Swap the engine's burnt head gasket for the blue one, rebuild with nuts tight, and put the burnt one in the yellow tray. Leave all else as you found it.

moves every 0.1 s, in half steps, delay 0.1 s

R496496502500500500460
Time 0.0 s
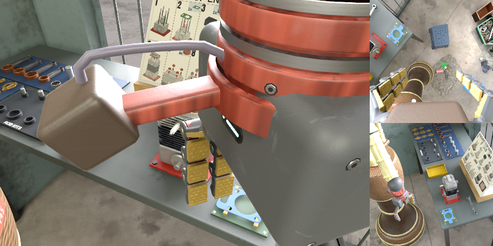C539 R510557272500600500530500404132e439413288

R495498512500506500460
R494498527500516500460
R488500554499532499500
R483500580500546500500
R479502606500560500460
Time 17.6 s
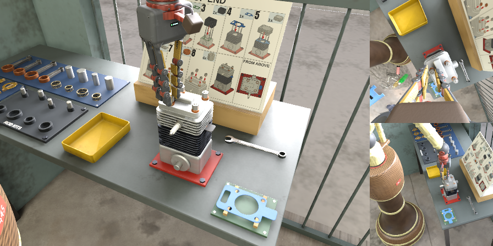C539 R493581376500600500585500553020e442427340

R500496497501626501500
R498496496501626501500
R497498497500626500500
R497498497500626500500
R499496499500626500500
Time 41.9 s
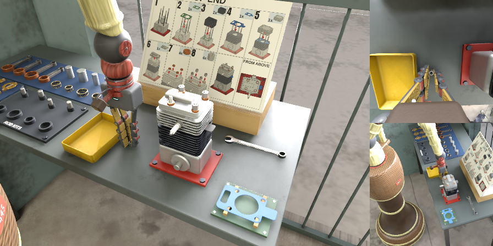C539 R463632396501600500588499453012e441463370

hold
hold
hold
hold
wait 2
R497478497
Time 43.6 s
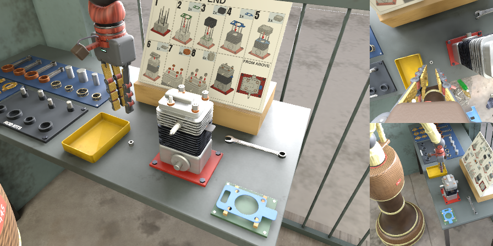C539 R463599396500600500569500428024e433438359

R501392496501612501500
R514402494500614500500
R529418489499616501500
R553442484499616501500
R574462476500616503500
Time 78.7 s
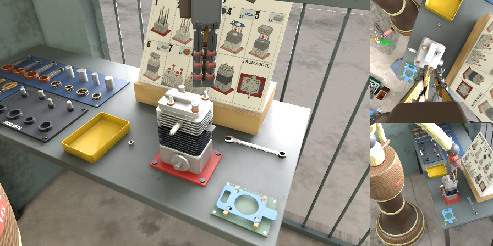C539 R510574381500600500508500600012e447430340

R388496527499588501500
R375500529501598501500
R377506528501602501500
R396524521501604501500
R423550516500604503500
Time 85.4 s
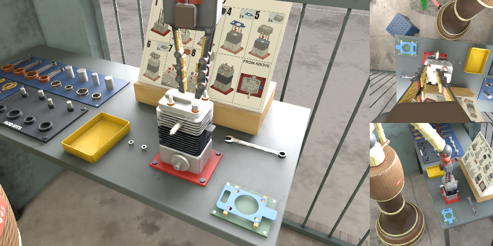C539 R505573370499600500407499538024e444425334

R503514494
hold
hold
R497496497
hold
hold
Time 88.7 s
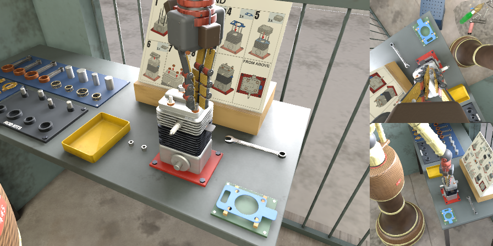C539 R506581369500600500424500435011e448430336

R499496499500372500500
R499496499500372500500
R497496497500372500500
R497496497500372500500
R497496497500370500500
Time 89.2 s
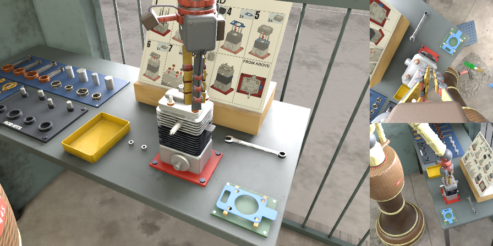C539 R506581369500600500524500403011e448430336

R497496497500370500500
R497496497500372500500
R497496497500372500500
R497496497499372499500
R497496497500372500500
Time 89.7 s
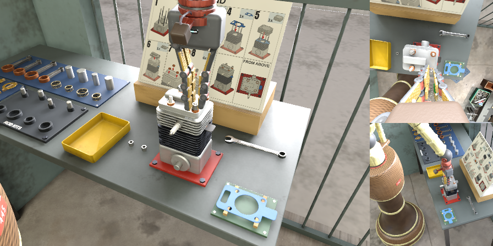C539 R506581369500600500598500479011e448430336

R497496497500372500500
R497496497500372500500
R496496496500370500500
R496496496500370500500
R496496496500372500500
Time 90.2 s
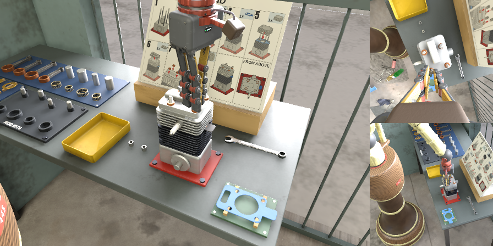C539 R506581369500600500562500578011e448430336

R496496496500372500500
R498496496500398500509
R498496496500444500500
hold
hold
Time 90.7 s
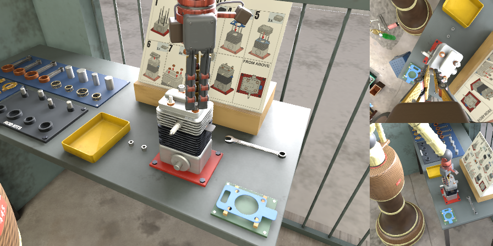C539 R506581369500600500487500599011e448430336

hold
R497496497
hold
hold
R500496497500526500500
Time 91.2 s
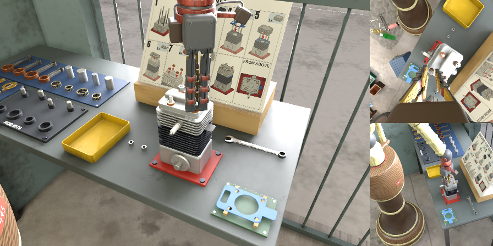C539 R506581369500600500488500599020e448430336

R500496497500572500500
R498496496500610500500
R497498497500624500500
R497496497500626500500
R499496499500626500500
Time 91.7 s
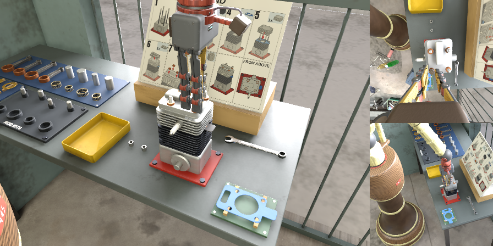C539 R506581369500600500566500575020e448430336

R500496497501628499500
R500498497500628500500
R498498496500626500500
R499496499500626500500
R497496497500626500500
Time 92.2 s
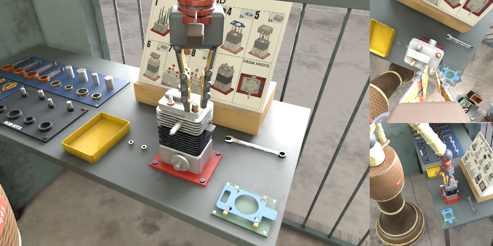C539 R506581369500600500597500475020e448430336

R497496497500626500500
R498496496500626500500
R500496497501626499500
R500496497501626499500
R497498497500626500500
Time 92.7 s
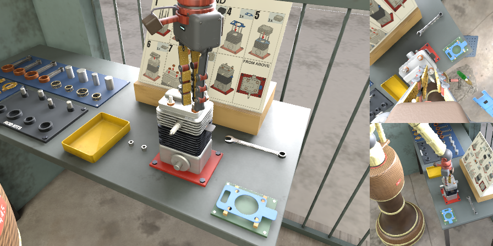C539 R506581369500600500533500406020e448430336

R497496497501626501500
R499496499501626501500
R500496497501628499500
R498498496500628500500
R497498497500626500500
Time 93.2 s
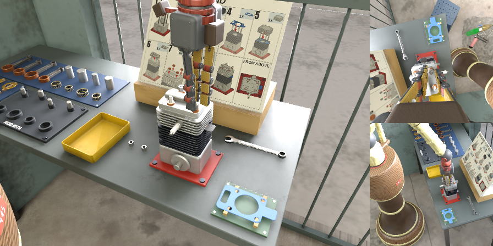C539 R506581369500600500424500435020e448430336

R497496497500626500500
R499496499500626500500
R499496499501626499500
R500496497501600499500
R497496497500554500500
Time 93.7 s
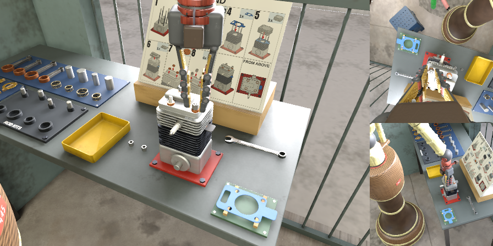C539 R506581369500600500403500526020e448430336

hold
hold
hold
R500498497501500499488
hold
R498496496500500500500
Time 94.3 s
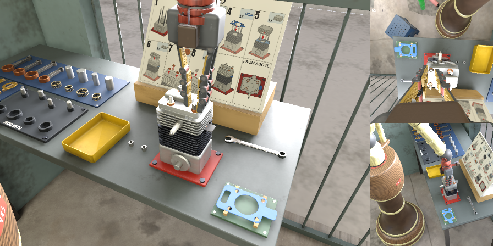C539 R506581369500600500408500539020e448430336

hold
hold
hold
hold
hold
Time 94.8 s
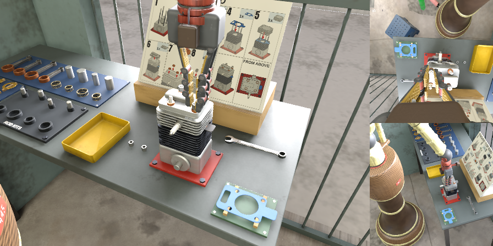C539 R506581369500600500408500539012e448430336

hold
hold
R499498499500474500500
R497496497500428500500
R497496497500390500500
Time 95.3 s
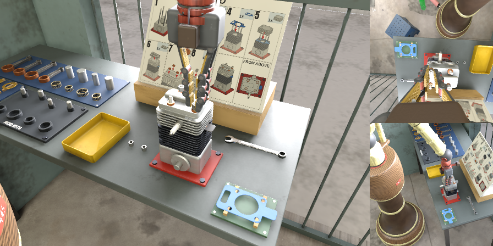C539 R506581369500600499404500528011e448430336

R497496497500376500500
R497496497500374500500
R497496497500374500500
R497496497501374501500
R499496499499374501500
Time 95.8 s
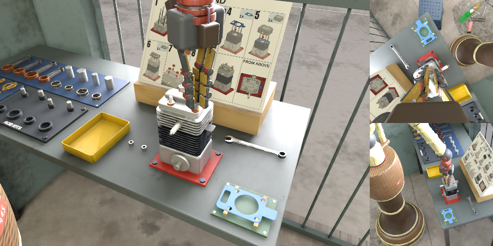C539 R506581369501600500421500438011e448430336

R499496499499372501500
R499496499500372500500
R497496497501374501500
R497496497500374500500
R497496497500374500500
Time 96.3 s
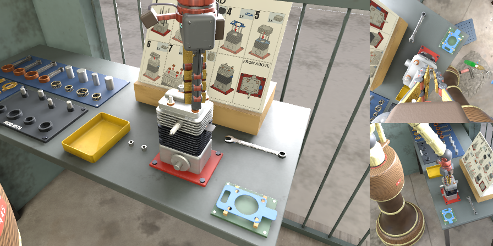C539 R506581369500600500529500404011e448430336

R497496497500374500500
R497496497500374500500
R497496497499374501500
R497496497499374501500
R497496497500374500500
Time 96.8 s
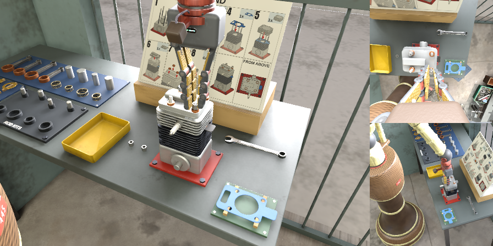C539 R506581369500600500596500471011e448430336

R497496497500374500500
R497496497500374500500
R496496496500372500500
R496496496500372500500
R496496496500374500500
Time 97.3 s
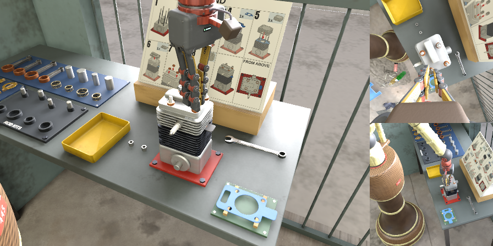C539 R506581369500600500570500572011e448430336

R496496496500374500500
R498496496500400500510
R498496496500446500509
hold
hold
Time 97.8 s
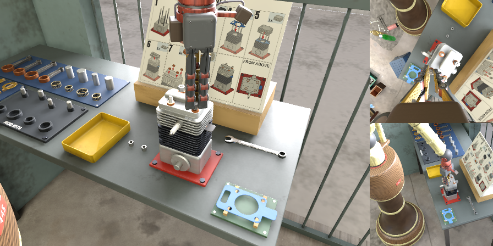C539 R506581369500600500488500599011e448430336

hold
hold
R499498499500526500500
R499498499500572500500
R497498497500610500500
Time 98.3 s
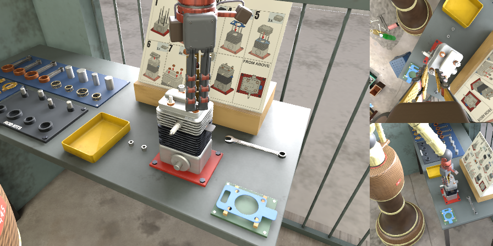C539 R506581369500600500493500600020e448430336

R497496497500624500500
R498496496500626500500
R500496497500626500500
R500496497500626500500
R499496499500626500500
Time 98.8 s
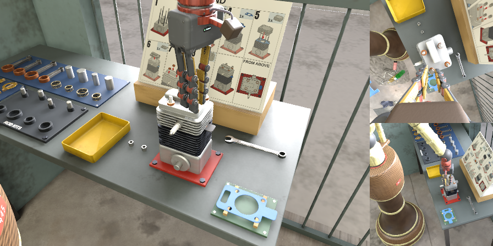C539 R506581369500600500581500558020e448430336

R499498499500628500500
R497498497500628500500
R498498496500626500500
R498496496500626500500
R500496497500626500500
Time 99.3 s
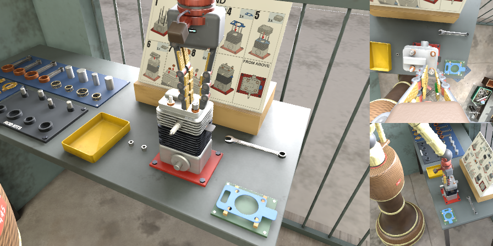C539 R506581369500600500589500455020e448430336

R499496499500626500500
R499496499501626499500
R497498497501626499500
R497496497500626500500
R498496496501626501500
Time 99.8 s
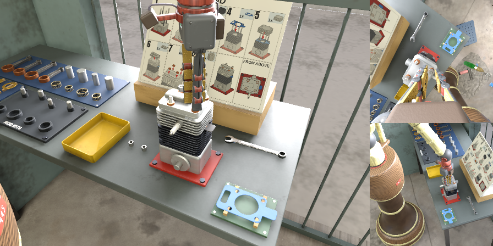C539 R506581369500600500501500400020e448430336

R500496497500626500500
R498498496500626500500
R499498499500626500500
R499496499501628499500
R497496497501628499500
